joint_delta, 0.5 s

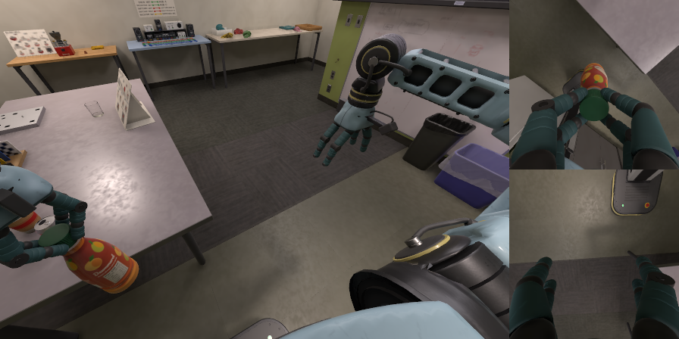R joints 12 103 4 112 -72 100 113, 374 -414 1115, 0 0 -100, 0 100 0, 112, tips 19 -66 131, 19 66 131, -19 66 131, -19 -66 131. L joints 109 55 -81 118 -68 106 26, 376 187 1147, -1 0 -100, 74 -67 -1, 16, tips 18 16 130, 19 -16 130, -19 -13 130, -19 12 130. Torso joints 722. Base. Camera 127 -36 1425, 64 -31 -71, -43 -90 0

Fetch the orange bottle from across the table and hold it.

R505497496501498502500500 L502498501499502502501485t498475486i504537473m505528484r505472483 B499521496
